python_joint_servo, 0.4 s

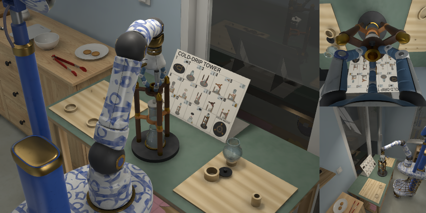R joints -12 25 20 86 -8 70 -25, 492 224 319, -1 1 -100, 52 85 1, 32, tips 0 -24 146, 21 11 146, -21 12 146. Torso joints 579. Base. Camera -554 -838 1256, 58 58 -57, 70 -72 -1
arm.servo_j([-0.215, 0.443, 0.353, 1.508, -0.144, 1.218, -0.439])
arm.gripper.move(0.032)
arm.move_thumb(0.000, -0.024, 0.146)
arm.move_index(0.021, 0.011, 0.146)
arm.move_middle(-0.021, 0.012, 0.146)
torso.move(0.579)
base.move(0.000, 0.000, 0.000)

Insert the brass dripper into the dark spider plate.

arm.servo_j([-0.215, 0.442, 0.354, 1.503, -0.143, 1.224, -0.439])
arm.gripper.move(0.040)
arm.move_thumb(0.000, -0.029, 0.146)
arm.move_index(0.025, 0.014, 0.146)
arm.move_middle(-0.026, 0.014, 0.146)
